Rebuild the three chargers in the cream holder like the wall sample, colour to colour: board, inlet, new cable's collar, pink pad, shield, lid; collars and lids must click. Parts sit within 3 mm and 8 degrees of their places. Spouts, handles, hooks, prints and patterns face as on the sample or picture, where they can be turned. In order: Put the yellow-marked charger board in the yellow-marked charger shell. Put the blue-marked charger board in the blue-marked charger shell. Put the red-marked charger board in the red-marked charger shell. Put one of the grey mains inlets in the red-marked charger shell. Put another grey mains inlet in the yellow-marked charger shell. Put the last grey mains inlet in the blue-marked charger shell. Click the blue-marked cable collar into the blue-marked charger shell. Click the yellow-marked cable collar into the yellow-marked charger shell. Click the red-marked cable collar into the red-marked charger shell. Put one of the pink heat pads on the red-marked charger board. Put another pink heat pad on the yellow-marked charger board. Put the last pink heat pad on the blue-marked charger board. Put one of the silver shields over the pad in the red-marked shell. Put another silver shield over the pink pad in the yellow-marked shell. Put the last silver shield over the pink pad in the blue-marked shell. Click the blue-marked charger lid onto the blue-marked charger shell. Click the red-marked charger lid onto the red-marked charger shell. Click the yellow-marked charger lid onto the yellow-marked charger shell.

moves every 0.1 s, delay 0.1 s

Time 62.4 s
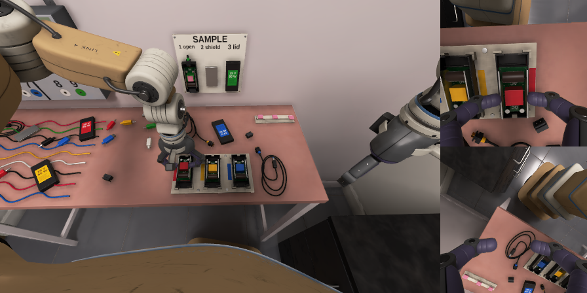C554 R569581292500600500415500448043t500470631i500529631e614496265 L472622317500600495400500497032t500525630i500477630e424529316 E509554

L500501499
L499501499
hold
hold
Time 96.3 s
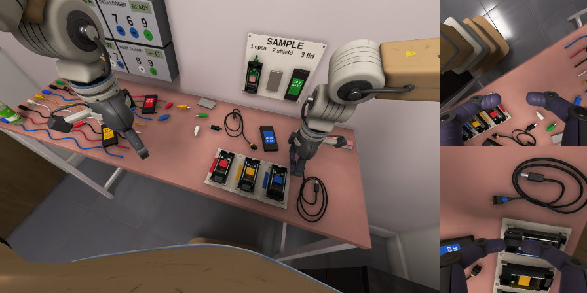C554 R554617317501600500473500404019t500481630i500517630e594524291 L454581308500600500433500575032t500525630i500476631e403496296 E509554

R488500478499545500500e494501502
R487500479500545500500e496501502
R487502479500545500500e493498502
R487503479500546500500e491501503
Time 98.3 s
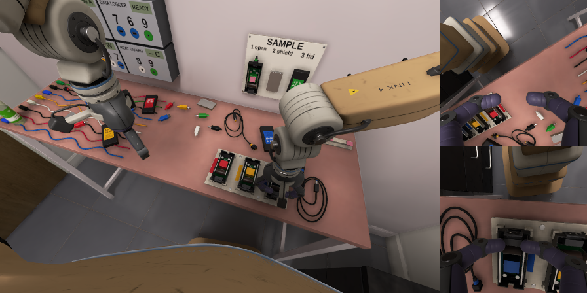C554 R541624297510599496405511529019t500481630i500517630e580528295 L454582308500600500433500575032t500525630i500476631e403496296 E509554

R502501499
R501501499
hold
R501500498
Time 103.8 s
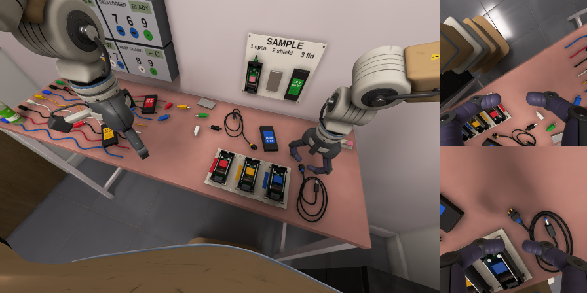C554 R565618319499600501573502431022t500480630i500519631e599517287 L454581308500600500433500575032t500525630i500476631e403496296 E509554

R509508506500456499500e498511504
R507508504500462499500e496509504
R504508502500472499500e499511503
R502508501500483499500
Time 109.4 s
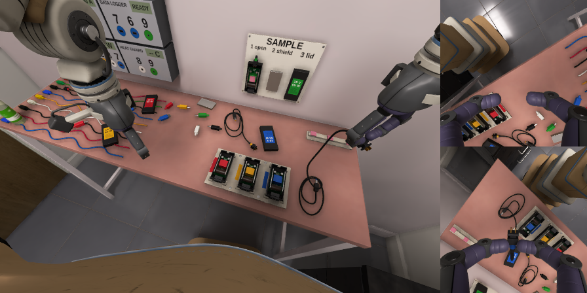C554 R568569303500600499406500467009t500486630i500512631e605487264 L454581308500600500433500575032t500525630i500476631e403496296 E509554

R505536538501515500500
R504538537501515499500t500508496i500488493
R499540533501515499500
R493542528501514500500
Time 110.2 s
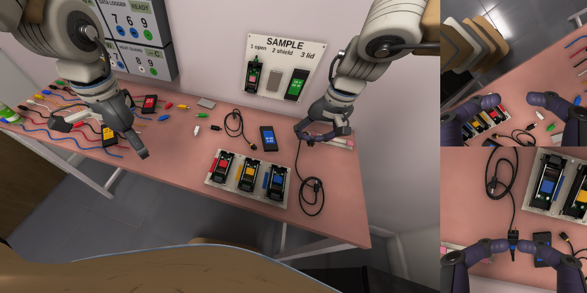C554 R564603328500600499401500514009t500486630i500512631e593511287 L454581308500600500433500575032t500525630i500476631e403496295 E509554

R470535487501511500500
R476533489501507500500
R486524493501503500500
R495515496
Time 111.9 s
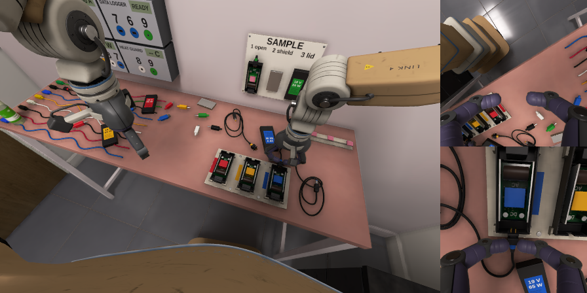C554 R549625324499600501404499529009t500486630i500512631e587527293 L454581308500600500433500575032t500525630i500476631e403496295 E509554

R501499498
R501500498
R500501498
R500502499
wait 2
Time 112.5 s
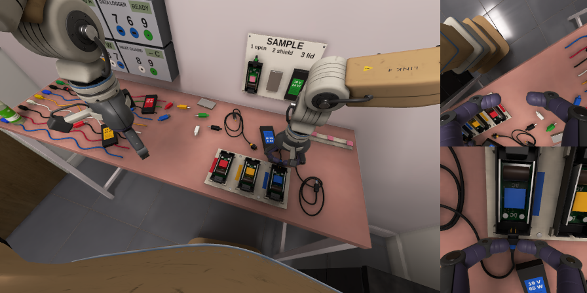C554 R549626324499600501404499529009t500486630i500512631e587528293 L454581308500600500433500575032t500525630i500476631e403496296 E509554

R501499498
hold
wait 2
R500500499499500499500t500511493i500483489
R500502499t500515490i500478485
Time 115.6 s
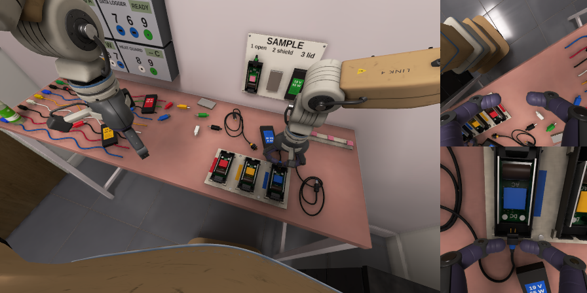C554 R549627324500600500404500529019t500481631i500517631e585528294 L454581308500600500433500575032t500525630i500476631e403496295 E509554

Ri500500499
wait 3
R501495499t500498500i500502500
R501490499
R501482498t500499500
R500475498
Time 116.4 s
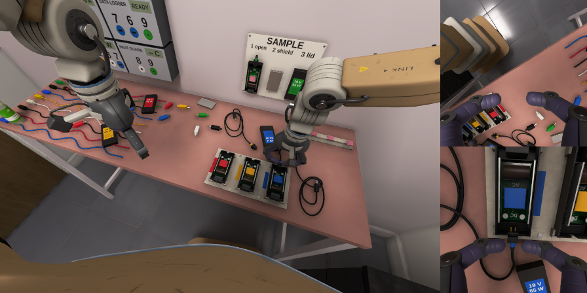C554 R549625324500600500404500529021t500481630i500518631e585527294 L454581308500600500433500575032t500525630i500476631e403496295 E509554

R500472499
R501472499
R501479499
R500488498
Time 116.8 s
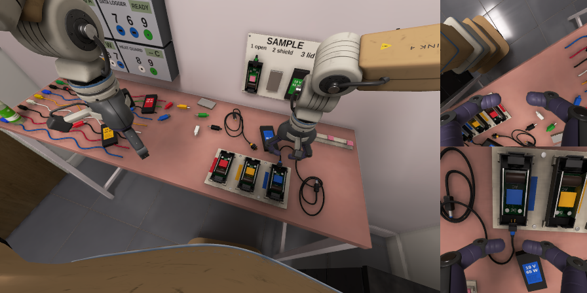C554 R549614324500600500404500529021t500481630i500519631e587520292 L454581308500600500433500575032t500525630i500476631e403496295 E509554

R500493499
hold
hold
hold
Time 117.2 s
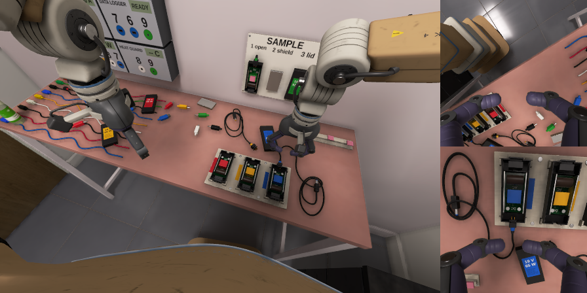C554 R549611324500600500404500529021t500481630i500519631e587518291 L454581308500600500433500575032t500525630i500476631e403496295 E509554

hold
B500501500
B501507501
B503520501
R498499499 B506534501
B508546501
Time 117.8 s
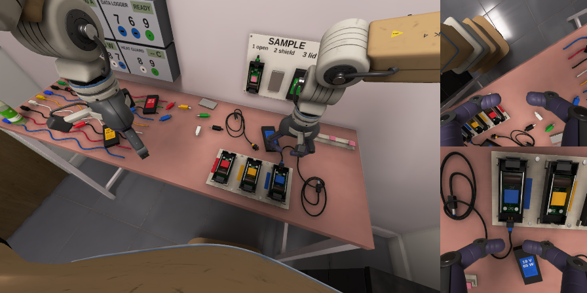C554 R549611324499600500404499529021t500481630i500519631e585518292 L453581308499600500433499575032t500525630i500476631e401496296 E509554

B509554501
B510558502
B510558502
B509555501
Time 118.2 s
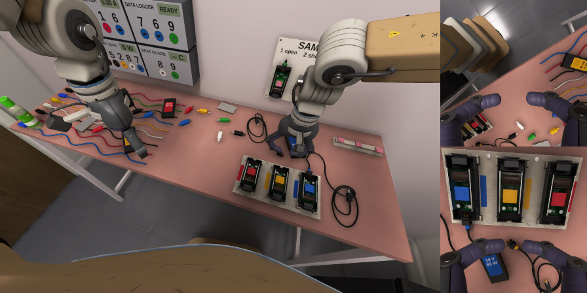C554 R549611324500600500404500529021t500481630i500519631e587518291 L454581308500600500433500575032t500525630i500476631e403496295 E509554

B508549501
B506537501
B504526501
B502513501
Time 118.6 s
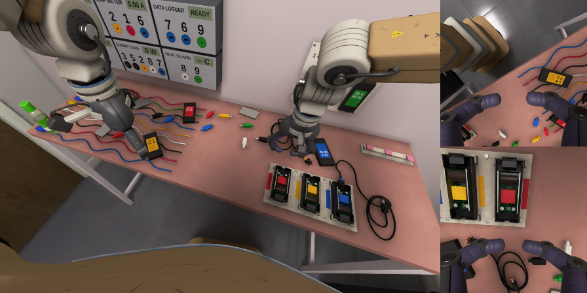C554 R550611323500600500404500529021t500481630i500519631e589518291 L455581308500600500433500575032t500525630i500476631e405495295 E509554

hold
hold
hold
hold
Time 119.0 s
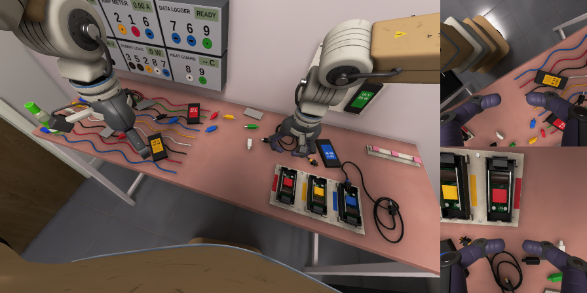C554 R550611324500600500404500529021t500481630i500519631e587518291 L455581308500600500434500575032t500525630i500476631e404495296 E509554

hold
hold
hold
hold
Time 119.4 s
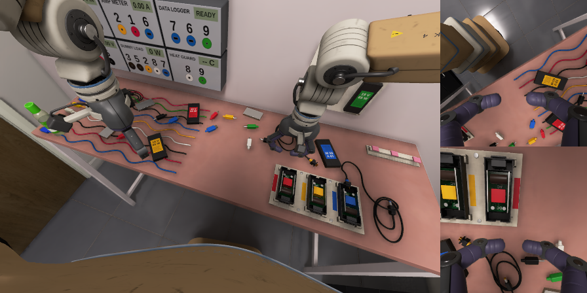C554 R549611324500600500404500529021t500481630i500519631e587518291 L454581308500600500433500575032t500525630i500476631e403496295 E509554

R507500499500494500500
R514501500500487500500
R525502502500476500500
R536505504500465500500
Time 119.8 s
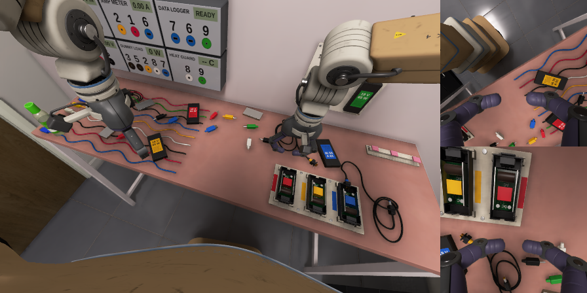C554 R552612324500600500402500520021t500481630i500519631e588518291 L454581308500600500433500575032t500525630i500476631e403496295 E509554

R545508505500458501500
R548512505501457501500e526509493
R544517504501462500500e524519495
R535521503500471499500e517524498
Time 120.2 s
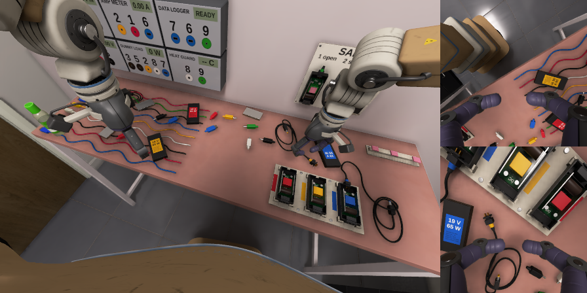C554 R570616327499600500407499464021t500481630i500519631e598519288 L454581308500600500433500575032t500525630i500476631e403496295 E509554

R521520501500482499500
R508515500501492500500
R501507498
hold
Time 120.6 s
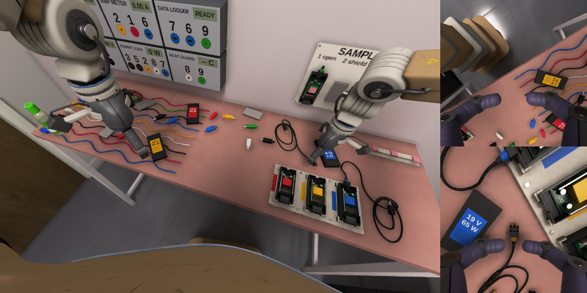C554 R579624328499600500421499438021t500481630i500519631e603526287 L454581308500600500433500575032t500525630i500476631e403496295 E509554

hold
hold
R499503499
R499507499
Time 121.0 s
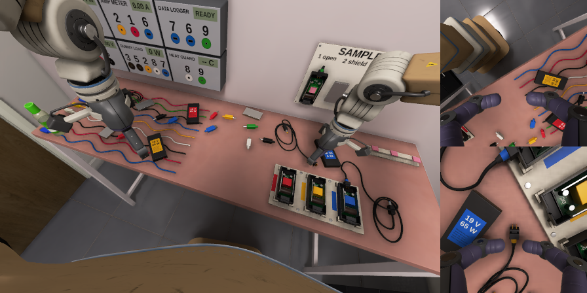C554 R580625328500600500421500438021t500481630i500519631e604526287 L454581308500600500433500575032t500525630i500476631e403496295 E509554

R499508499500501499500
R500507499
R500506499500500500500
R500505499
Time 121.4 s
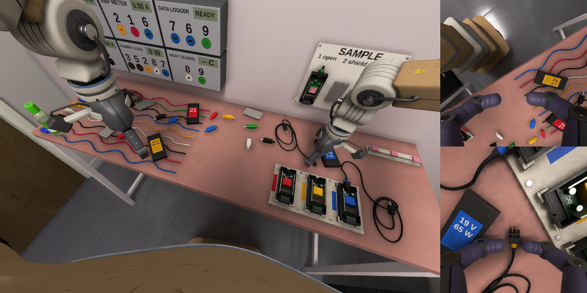C554 R579629328500600500421500439021t500481630i500519631e603529288 L454581308500600500433500575032t500525630i500476631e403496295 E509554

hold
R500500498
Rt500506500i500495500
hold
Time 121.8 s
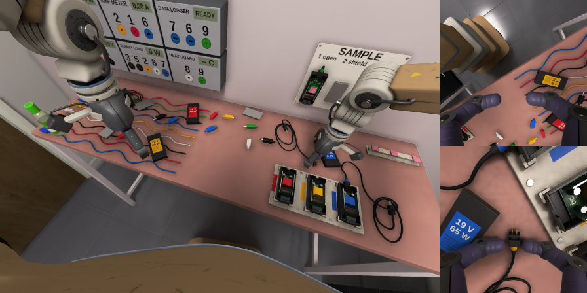C554 R579630328500600500421500439021t500481630i500519631e603530288 L454581308500600500433500575032t500525630i500476631e403496295 E509554

R500498499i500495500
Rt500503500i500495500
Ri500495500
Rt500499499i500497498
Rt500501498i500495497
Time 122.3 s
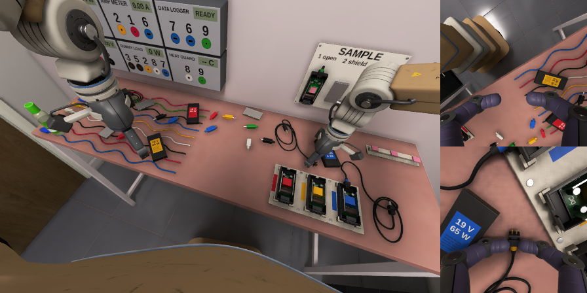C554 R579630328500600500421500439011t500487630i500514631e603530288 L454581308500600500433500575032t500525630i500476631e403496295 E509554

hold
Rt500504499i500495499
Ri500495498
Rt500505498i500494497
R500499499i500493497
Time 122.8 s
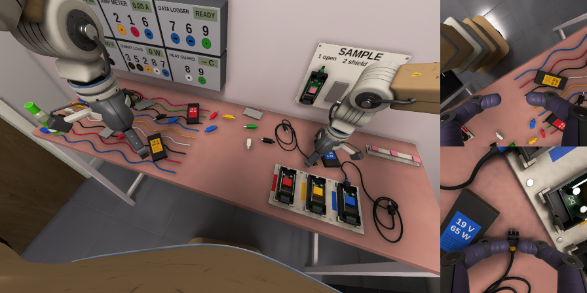C554 R579630328500600500421500439010t500486630i500512630e603530288 L454581308500600500433500575032t500525630i500476631e403496295 E509554

R500494499t500506497i500492496
R499486500500501500500i500491496
R497474502500504500500t500507496i500490495
R495464506500509500500i500489494
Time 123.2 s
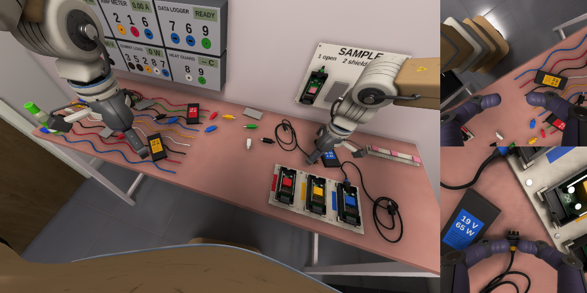C554 R579626329500600500420500440009t500487630i500512631e603528288 L454581308500600500433500575032t500525630i500476631e403496295 E509554

R491457511500516500500
R488454515500522500500
R486453518500525500500
R485454520501525500500
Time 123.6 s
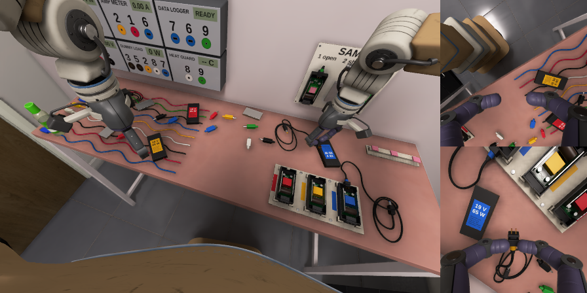C554 R575608335500600500407500463009t500487630i500512631e599520288 L454581308500600500433500575032t500525630i500476631e403496295 E509554

R484456521501524501500e464481505
R485459520501524501500e458481504
R489470513500523500500e464490504
R494487502499520500500e479497503
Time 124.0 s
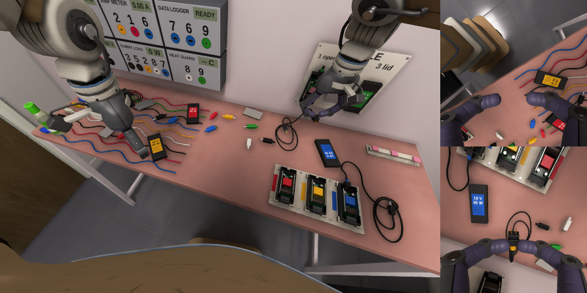C554 R569590344499600502400499499009t500487630i500512631e585511289 L454581308500600500433500575032t500525630i500476631e403495295 E509554

R503512486498515499500e507503500
R511532470497510499500
R515538461498507500500
R514536459500507500500
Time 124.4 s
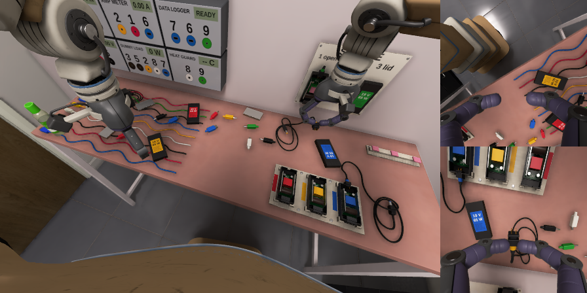C554 R571597337501600498402501520009t500487630i500512631e588512289 L454581308500600500433500575032t500525630i500476631e403496295 E509554

R513535458501507500500
R512536458501507500500
R509534465501505501500
R507531473500503501500
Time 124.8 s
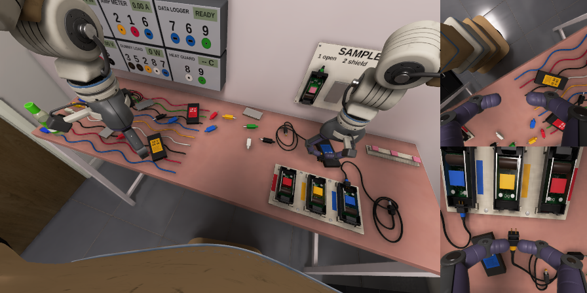C554 R576613320501600500404501530009t500487630i500512631e607520284 L454581308500600500433500575032t500525630i500476631e403496295 E509554

R505524483
R502516492500500500500
R500506497
hold
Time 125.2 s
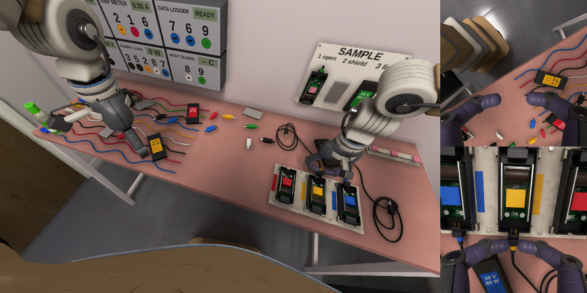C554 R578623314500600500405500531009t500487630i500512631e612527282 L454581308500600500433500575032t500525630i500476631e403496295 E509554

hold
R500499499
hold
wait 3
R500499499500500501500
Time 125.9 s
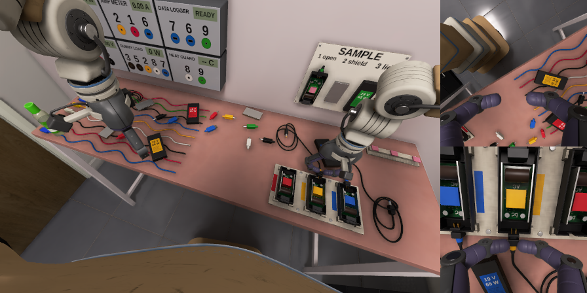C554 R578623314500600500405500531009t500487630i500512631e613528282 L454581308500600500433500575032t500525630i500476631e403496295 E509554

R499500499500500502500
hold
R500500499
R500501499
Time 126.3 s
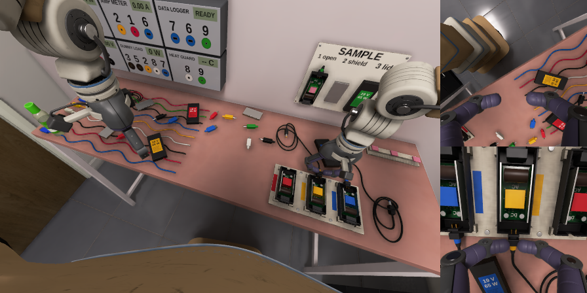C554 R578624314498600500405498531009t500487630i500512631e613528281 L454581308500600500433500575032t500525630i500476631e403496295 E509554

R500502499
hold
hold
hold
